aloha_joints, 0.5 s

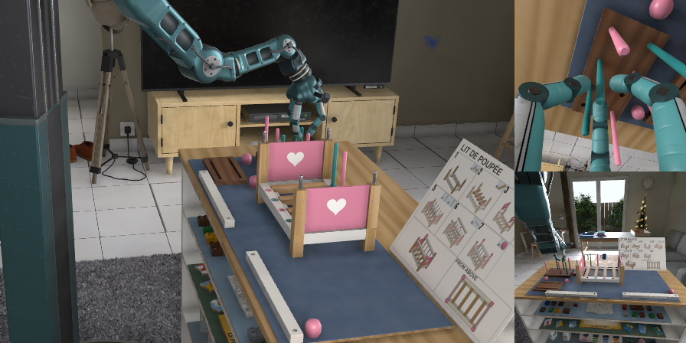R joints -43 38 61 -24 -66 -141, 517 350 132, 0 0 -100, -99 -13 0, 26, tips 0 -21 152, 18 11 152, -18 11 152. Torso joints 745. Base. Camera 466 -1671 795, -3 93 -36, 100 5 4
[-0.749, 0.662, 1.064, -0.418, -1.160, -2.468, 0.17, 0.000, -0.021, 0.152, 0.018, 0.011, 0.152, -0.018, 0.011, 0.152, 0.745, 0.000, 0.000, 0.000]

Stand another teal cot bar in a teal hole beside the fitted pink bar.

[-0.749, 0.662, 1.064, -0.418, -1.160, -2.468, 0.07, 0.000, -0.012, 0.153, 0.011, 0.006, 0.153, -0.011, 0.006, 0.153, 0.745, 0.000, 0.000, 0.000]
